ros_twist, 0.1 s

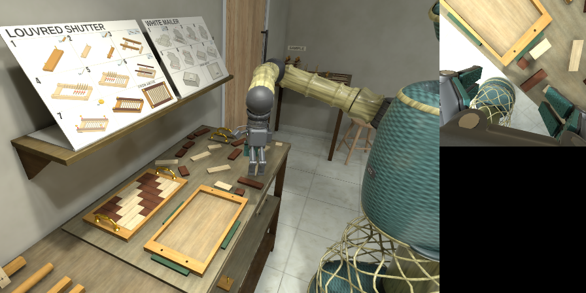R 599 30 156, 2 1 -100, 16 -99 0, 112. Camera 617 797 634, 11 -87 -47, -99 -13 0

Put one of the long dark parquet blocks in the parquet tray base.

twist: {linear: {x: 0.011, y: -0.119, z: -0.045}, angular: {x: -0.02, y: 0.02, z: -0.77}}
gripper: {position: 0.112}
